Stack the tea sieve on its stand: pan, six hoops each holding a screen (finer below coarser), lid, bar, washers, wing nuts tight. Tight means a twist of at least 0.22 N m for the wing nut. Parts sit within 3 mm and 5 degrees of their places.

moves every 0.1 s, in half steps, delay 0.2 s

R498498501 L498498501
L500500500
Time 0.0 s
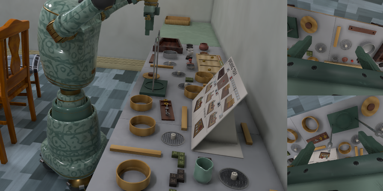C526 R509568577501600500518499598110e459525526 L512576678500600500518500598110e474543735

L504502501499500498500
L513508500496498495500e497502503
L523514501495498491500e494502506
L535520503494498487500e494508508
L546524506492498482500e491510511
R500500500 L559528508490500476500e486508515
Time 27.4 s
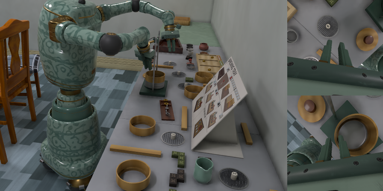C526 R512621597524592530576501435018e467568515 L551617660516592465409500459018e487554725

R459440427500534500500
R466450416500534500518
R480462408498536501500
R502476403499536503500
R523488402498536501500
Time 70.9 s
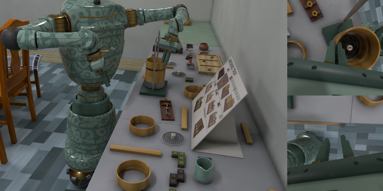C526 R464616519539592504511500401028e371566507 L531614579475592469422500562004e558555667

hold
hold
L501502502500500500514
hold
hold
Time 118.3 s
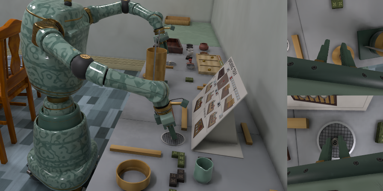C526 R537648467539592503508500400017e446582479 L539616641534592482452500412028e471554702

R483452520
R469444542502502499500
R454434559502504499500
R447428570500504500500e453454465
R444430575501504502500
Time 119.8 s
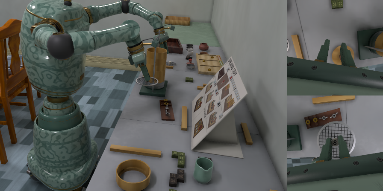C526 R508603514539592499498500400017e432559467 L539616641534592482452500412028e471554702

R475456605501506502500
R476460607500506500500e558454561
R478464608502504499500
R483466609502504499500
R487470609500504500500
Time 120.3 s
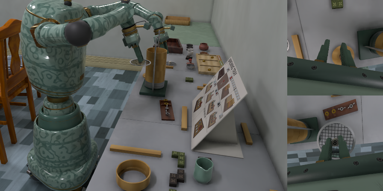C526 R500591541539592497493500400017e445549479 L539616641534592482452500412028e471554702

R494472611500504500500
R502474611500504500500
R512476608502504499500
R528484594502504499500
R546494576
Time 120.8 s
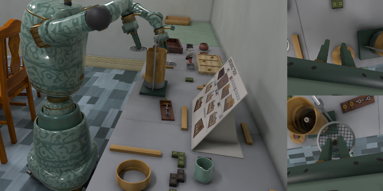C526 R498584570538592495489499401017e459540502 L539616641534592482452500412028e471554702

R567508550501502497500
R578516527501502497500
R573518512
R557514507499502498500
R532508500
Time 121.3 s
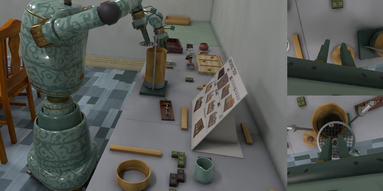C526 R511584588538592495486500401017e466540523 L539616641534592482452500412028e471554702

R512502498
hold
hold
hold
hold
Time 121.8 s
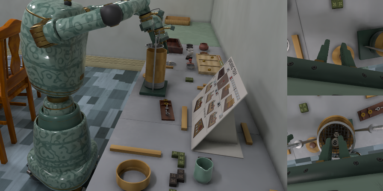C526 R519586589539592494485500401017e467542527 L539616641534592482452500412028e471554702

hold
R497500497
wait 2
R500498500
hold
R506504500
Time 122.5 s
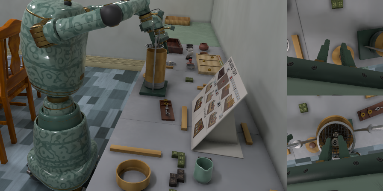C526 R519586588539592494485500401017e467542526 L539616641534592481452500412028e471554702

R516512499
R520520498
R513524500
R504528499
R498534501
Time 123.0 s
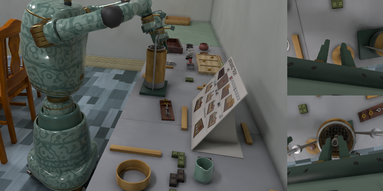C526 R522588588538592494485500401017e468544527 L539616641534592482452500412028e471554702

R498536501502500499500
R498532501
R497520499
R498508501
hold
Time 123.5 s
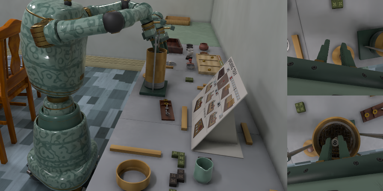C526 R522597588539592495485500401017e469549526 L539616641534592481452500412028e471554702

hold
hold
hold
R498498501500500500512
hold
hold
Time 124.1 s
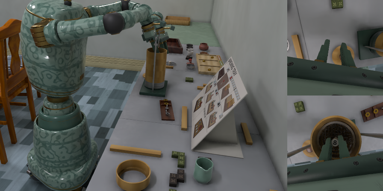C526 R522598588539592495485500401017e469550526 L539616641534592481452500412028e471554702

hold
R499486498
R499462498
R503434497500500500492
R506410492
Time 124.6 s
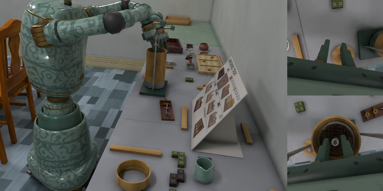C526 R522596588538592495485500401029e469549526 L539616641534592481452500412028e471554702

R515402476
R526410458
R537430438
R542452421
R539474407499498498500
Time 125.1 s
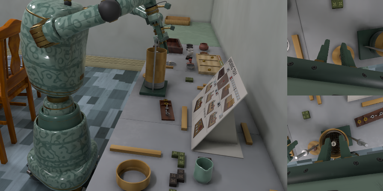C526 R526574582538592495485500401021e465537527 L539616641534592481452500412028e471554702

R527492396499496498500
R515504390500496500500
R508512388e483520421
R501518388500496500500e478524419
R498524389e472526419
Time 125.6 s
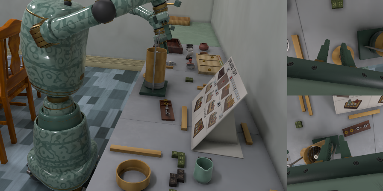C526 R534570556539592496488501401021e462536512 L539616641534592481452500412028e471554702

R492526391500496500500
R490528392500496500500
R488530392500496500500
R487534395498496501500
R487534395498496501500
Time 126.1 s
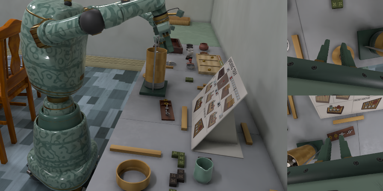C526 R533577527539592497491501400021e454543492 L539616641534592481452500412028e471554702

R485534396500496500500
R482536394500496500500
R481536395500496500500
R479538397500496500500
R480540399500494500500
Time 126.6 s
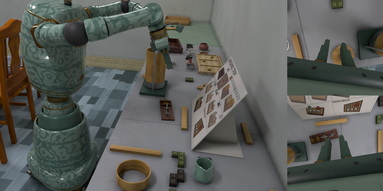C526 R530587499539592498495500400021e443550476 L539616641534592481452500412028e471554702

R478542400
R474542399500496500500
R470544400500496500500
R470544402500496500500
R467548406500496500500
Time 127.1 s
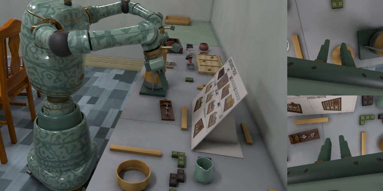C526 R524598472539592501500501400021e432558467 L539616641534592481452500412028e471554702

R463550407500496500500
R460552410500496500500
R457554413500496500500
R454556416498496501500
R449558420497496499500
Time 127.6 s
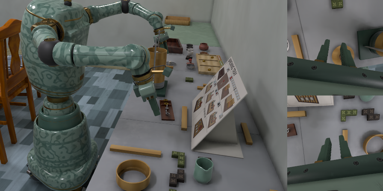C526 R515612447539592503504501400021e424564463 L539616641534592481452500412028e471554702

R446560423
R446562425500498500500
R452554436500498500500
R464540453500498500500
R478522471
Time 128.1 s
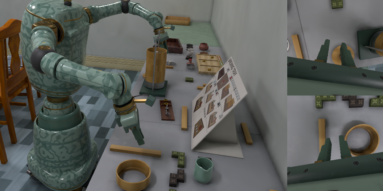C526 R502628426539592503507500400021e418570461 L539616641534592481452500412028e471554702

R490508489
R497502497
hold
hold
R499514503
R497532503
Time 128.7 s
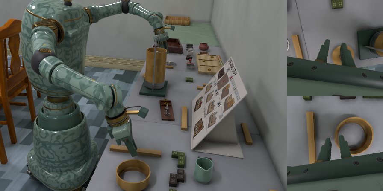C526 R498633420539592503507500400021e418573461 L539616641534592482452500412028e471554702

R494546502
R496550501
R498542501
R498528501
R498514501
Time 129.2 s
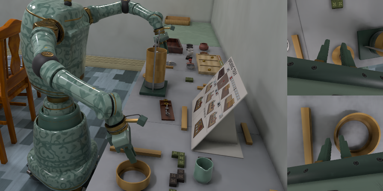C526 R497641421539592503508500400021e419576461 L539616641534592482452500412028e471554702

hold
hold
R500498500500500500479
hold
hold
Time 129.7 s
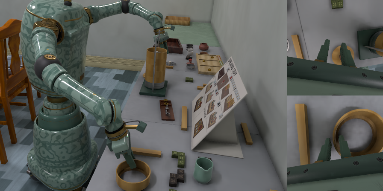C526 R497645421539592503507500400021e420578462 L539616641534592482452500412028e471554702

hold
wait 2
R498480501
R499460503
R502448514
R505446530
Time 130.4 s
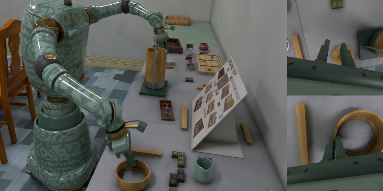C526 R497644421539592503507500400004e419578462 L539616641534592482452500412028e471554702

R510438556500496500500
R512428576500492500500
R514426588500490500500
R516428594500488500500
R514430596502486499500
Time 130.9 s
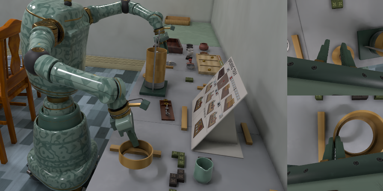C526 R499629432539592504510500400004e412571459 L539616641534592482452500412028e471554702

R513432597503486501500e500476500
R511434599503486501500
R513436603500484500500
R510438602500484500500
R508438603502484499500
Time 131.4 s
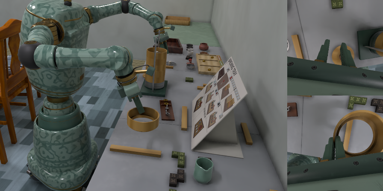C526 R503611456538592508521500402004e410565458 L539616641534592482452500412028e471554702

R507438605503482501500
R506440603501482502500
R507442605500482500500
R505444606500482500500
R502444604502482499500e542466520
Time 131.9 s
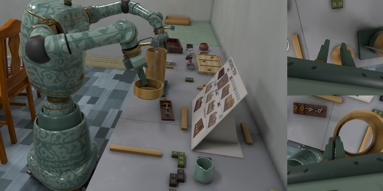C526 R505595483536592514535500406004e416561460 L539616641534592482452500412028e471554702

R502442604502482499500
R502444604500482500500
R503446606500482500500
R503446606500484500500
R503448606502484499500
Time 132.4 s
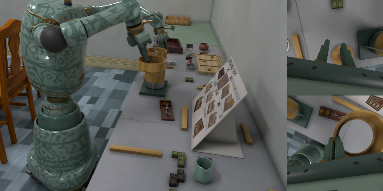C526 R506580511534592519550500413004e428553466 L539616641534592482452500412028e471554702

R501450607502482499500
R503452606502482499500
R504452608500484500500
R504454610500486500500
R504458610499486498500
